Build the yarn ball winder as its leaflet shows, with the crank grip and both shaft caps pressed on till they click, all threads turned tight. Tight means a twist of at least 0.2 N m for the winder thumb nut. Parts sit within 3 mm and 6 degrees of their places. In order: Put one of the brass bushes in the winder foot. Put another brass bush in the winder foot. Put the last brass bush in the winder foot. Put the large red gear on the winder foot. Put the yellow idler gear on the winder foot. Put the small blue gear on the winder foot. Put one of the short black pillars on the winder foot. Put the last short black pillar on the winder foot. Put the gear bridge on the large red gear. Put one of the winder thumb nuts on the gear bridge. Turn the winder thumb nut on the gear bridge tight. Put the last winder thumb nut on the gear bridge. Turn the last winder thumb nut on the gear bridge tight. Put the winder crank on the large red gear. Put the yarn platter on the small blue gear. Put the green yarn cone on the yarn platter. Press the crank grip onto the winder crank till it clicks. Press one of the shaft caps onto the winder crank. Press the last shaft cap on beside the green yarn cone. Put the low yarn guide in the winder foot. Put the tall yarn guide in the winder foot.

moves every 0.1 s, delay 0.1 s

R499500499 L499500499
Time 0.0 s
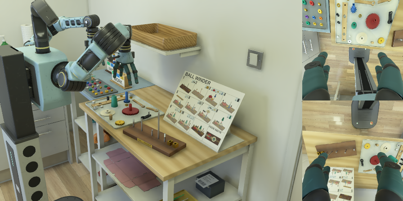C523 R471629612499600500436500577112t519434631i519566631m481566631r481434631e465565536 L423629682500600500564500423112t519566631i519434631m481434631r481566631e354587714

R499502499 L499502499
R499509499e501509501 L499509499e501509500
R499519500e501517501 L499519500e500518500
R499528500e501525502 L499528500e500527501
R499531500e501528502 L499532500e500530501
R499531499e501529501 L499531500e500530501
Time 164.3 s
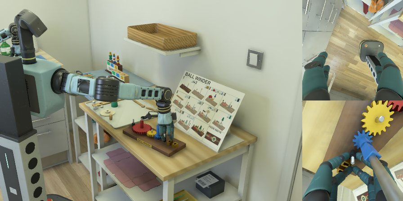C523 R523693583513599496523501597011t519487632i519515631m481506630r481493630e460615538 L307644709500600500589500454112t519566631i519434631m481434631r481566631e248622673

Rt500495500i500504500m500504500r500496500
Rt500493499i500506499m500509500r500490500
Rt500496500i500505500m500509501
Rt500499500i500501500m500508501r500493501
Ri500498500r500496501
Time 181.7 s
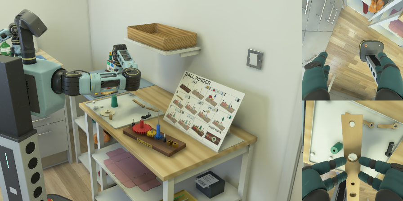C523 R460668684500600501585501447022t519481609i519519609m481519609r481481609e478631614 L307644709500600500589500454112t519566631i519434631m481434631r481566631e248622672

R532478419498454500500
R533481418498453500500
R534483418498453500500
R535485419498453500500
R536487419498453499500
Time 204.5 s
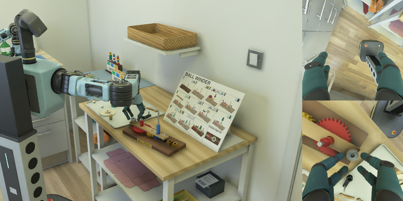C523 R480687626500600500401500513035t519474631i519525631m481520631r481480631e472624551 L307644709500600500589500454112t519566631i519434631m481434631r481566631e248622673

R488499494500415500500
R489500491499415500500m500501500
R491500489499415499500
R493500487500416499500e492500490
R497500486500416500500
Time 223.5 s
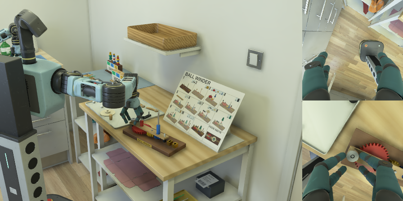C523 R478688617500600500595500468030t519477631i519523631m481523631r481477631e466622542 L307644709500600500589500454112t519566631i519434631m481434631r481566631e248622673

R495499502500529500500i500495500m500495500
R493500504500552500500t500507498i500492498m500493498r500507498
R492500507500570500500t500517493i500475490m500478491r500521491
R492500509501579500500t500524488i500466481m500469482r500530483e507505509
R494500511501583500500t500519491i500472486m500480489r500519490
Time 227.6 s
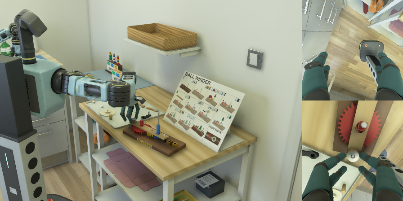C523 R475688623500600500471500404030t519477631i519523631m481523631r481478631e469624547 L307644709500600500589500454112t519566631i519434631m481434631r481566631e248622673

R502500486499415500500
R504500487499414500500
R507500489499414500500
R509500491500418500500e495499495
R508499493500439500500e496500496
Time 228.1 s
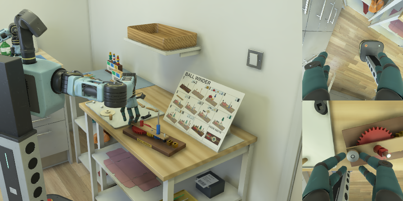C523 R476688618500600500565500424030t519477631i519523631m481523631r481478631e467622544 L307644709500600500589500454112t519566631i519434631m481434631r481566631e248622673

Re497501496
hold
hold
hold
hold
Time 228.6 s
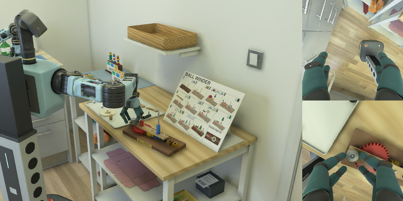C523 R478688617500600500595500468030t519477631i519523631m481523631r481478631e466622543 L307644709500600500589500454112t519566631i519434631m481434631r481566631e248622673

R499500500500502500500t500505500i500495500m500494500r500504501
R498500500500509500500
R495500502500530500500t500505500i500495500r500504500
R493500504500552500500t500506498i500491497m500491497r500509497
R491500507501570500500t500518492i500473488m500475488r500525488
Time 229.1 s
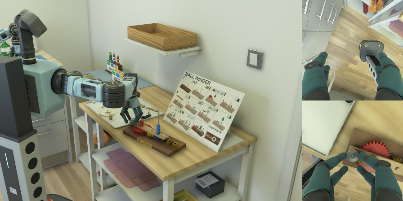C523 R477688617500600500585500447024t519480632i519521631m481516631r481483631e466622543 L307644709500600500589500454112t519566631i519434631m481434631r481566631e248622673

R492500509501579500500t500526487i500462478m500466479r500534479e506504507
R494500511501583500500t500522490i500467483m500477487r500523487e508507510
R496499512501584500500t500518492i500471486m500487492r500513493
R499499512500585500500t500516494i500474488m500489494r500511495
R502499512501585500500t500514494i500476489m500491495r500509496
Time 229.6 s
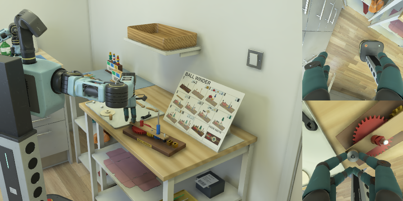C523 R475688621500600500508500400021t519482630i519519631m481505626r481494626e468624545 L307644709500600500589500454112t519566631i519434631m481434631r481566631e248622673

R504499512501585500500t500514495i500477490m500492496r500508496
R507499510501585500500t500513495i500478490m500493496r500507496
R509499508501585500500i500478491m500493497r500507497
R511499506501585500500t500512495i500479491m500494497
R511499503500584500500r500506497e504504505
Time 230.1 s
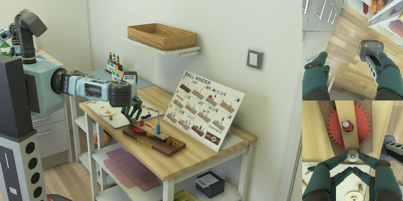C523 R477688625500600500414500448021t519482630i519519631m481505626r481494626e471624550 L307644709500600500589500454112t519566631i519434631m481434631r481566631e248622673

R512499501500584500500
R512499498500584500500
R512499495501585500500t500515494i500477490m500492495r500509495
R510499492501585500500m500491495
R508499491501581500500i500476489m500490495r500510495
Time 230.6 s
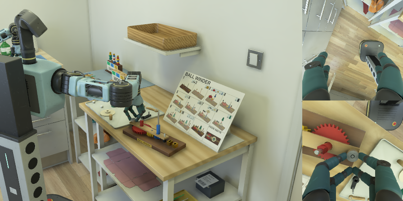C523 R482689625500600500415500552021t519481630i519519631m481505626r481494626e472625551 L307644709500600500589500454112t519566631i519434631m481434631r481566631e248622673

R505499493500560500500t500516494i500475489
R503499495500536500500r500510495
Rm500489495
hold
hold
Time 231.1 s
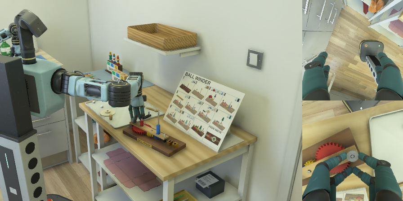C523 R484689623500600500462500593021t519481630i519519630m481505626r481494626e471624549 L307644709500600500589500454112t519566631i519434631m481434631r481566631e248622673

hold
Rt500512496i500482493m500493496r500507496
R499499501500494500500t500504499i500494498m500498499r500503499
R497499504500474500500t500499500i500501500m500501500r500499500e503505503
R495499507500450500500t500497500i500503500m500503500r500497500
R492499508499430499500t500497500i500503500m500503500r500497500
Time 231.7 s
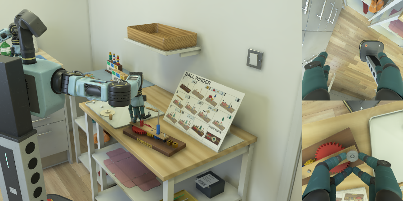C523 R483688624500600500453500588024t519479631i519520631m481506627r481492627e471624549 L307644709500600500589500454112t519566631i519434631m481434631r481566631e248622673

R489500507499420499500i500503500
R487500505500417499500i500501500
R486500502500416500500t500501500m500509502r500493502
R486500499500415500500t500501500m500511503r500490503
R487499497499415500500m500511503r500490503e499501497
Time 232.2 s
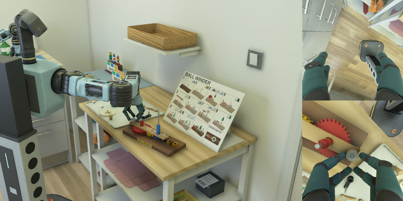C523 R480689626500600500401500516029t519477631i519523631m481510627r481489627e472625551 L307645709500600500589500454112t519566631i519434631m481434631r481566631e248622673

R488499494499415500500t500499500m500508502r500492502e497501495
R489499491499415500500e495501492
R491500489500414500500m500503501r500497501
R493500487500414500500
R496500486500414500500
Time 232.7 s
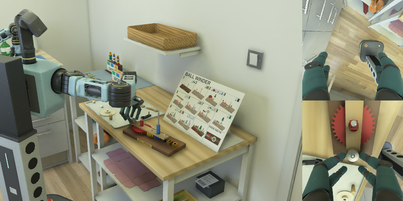C523 R476688624500600500441500419029t519477631i519523631m481522630r481478630e471624549 L307644709500600500589500454112t519566631i519434631m481434631r481566631e248622673

R498499486500415500500
R502499486499415500500e491497488
R505499487500415500500e491499489
R507500489500415500500e493500492
R509500491500419500500e495499494
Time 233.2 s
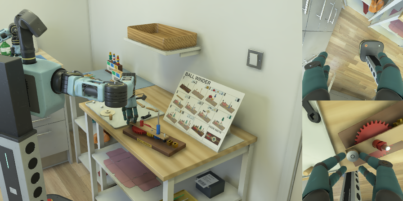C523 R475688619500600500547500412030t519477631i519523631m481523631r481477631e467623544 L307645709500600500589500454112t519566631i519434631m481434631r481566631e248622673

R507500493500439499500
R505500496500463499500
hold
hold
hold
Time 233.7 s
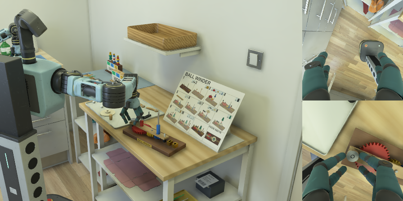C523 R478689617500600500594500467030t519477631i519523631m481523631r481477631e466622542 L307644709500600500589500454112t519566631i519434631m481434631r481566631e248622673

hold
hold
R499499499500503500500t500504500i500496500m500495500r500504500
R498499500500509500500
R495499501500528500500t500504500i500496500r500504500
R492500504500549500500t499500500i500499500m500499500r500500501
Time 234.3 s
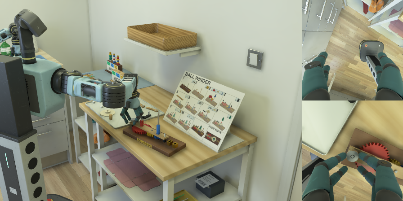C523 R478688617500600500593500464025t519479631i519521631m481519631r481480631e466622542 L307644709500600500589500454112t519566631i519434631m481434631r481566631e248622673

R491500506500566500500t500512496i500480493m500481493r500518493
R492500508501574501500t500524489i500464480m500465480r500534481e505504506
R493500510501577500500t500529484i500458472m500462473r500539473
R495499511501578500500t500525487i500462476m500478484r500523484
R498499512501579500500t500523489i500464480m500480487r500521487
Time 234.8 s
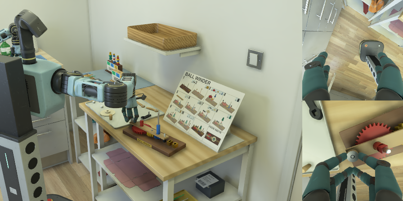C523 R475689620500600500525500403020t519482630i519519631m481504625r481494626e468623545 L307644709500600500589500454112t519566631i519434631m481434631r481566631e248623673

R500499511501576500500t500521491i500466482m500482489r500519489
R501499509501557500500i500468483m500483490r500518490
R500499505t500519492i500469484m500484491r500517491
Rt500519493i500470485m500485492r500515492
Rt500518493i500471486m500486492r500514492
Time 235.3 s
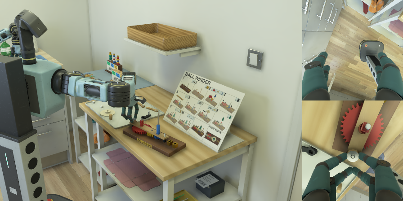C523 R475689623500600500457500410020t519482630i519519631m481505626r481494627e470624548 L307644709500600500589500454112t519566631i519434631m481434631r481566631e248623673

R499499500500502500500t500517494i500472487m500487493r500513493
Rt500516494i500474488m500488494r500512494
Ri500475489m500489495r500511495
Rt500515495i500476490m500490495r500510495
Rt500518493i500471486m500486492r500514492
Rt500528486i500458473m500473480r500527480
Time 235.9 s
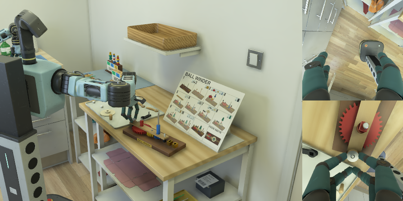C523 R475689623500600500456500410021t519482630i519519631m481505627r481494627e470624548 L307644709500600500589500454112t519566631i519434631m481434631r481566631e248623673

R499499500500503500500t500533481i500453464m500468472r500533472
R501499502500519500500t500533480i500452463m500467472r500534472
R503499505500538500500
R505499506501554500500t500533481
R506499506501559500500
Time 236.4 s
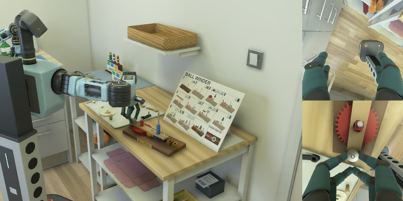C523 R476689624500600500438499422020t519483630i519519631m481504626r481495626e471624549 L307644709500600500589500454112t519566631i519434631m481434631r481566631e248623673

R505499504501546499500
hold
hold
R499499500500505500500
R499499500
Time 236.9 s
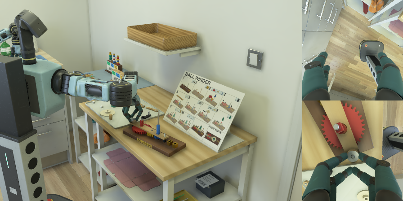C523 R478689626500600500409500459020t519483630i519519631m481504626r481495626e472624550 L307644709500600500589500454112t519566631i519434631m481434631r481566631e248623673

hold
hold
R501499501500515499500e501504500
R503499501500530499500 Le499498499
R506499501500543500500e502504501
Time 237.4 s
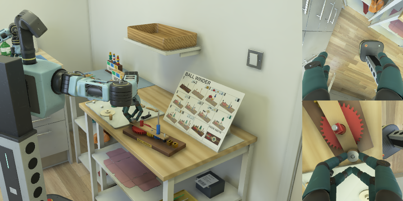C523 R478689626500600500406500465020t519483630i519519631m481504626r481495626e472624550 L307644709500600500589500454112t519566631i519434631m481434631r481566631e248623673

R506499501501547500500
R505499500501537500500
hold
hold
Ri499452462
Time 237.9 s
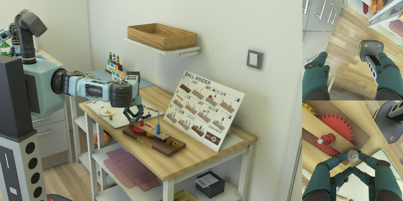C523 R480689626500600500401500512020t519483630i519519631m481504626r481495626e472625551 L307644709500600500589500454112t519566631i519434631m481434631r481566631e248622673

hold
hold
R502499500500519500500
R504499499500534500500
R504499499500535500500
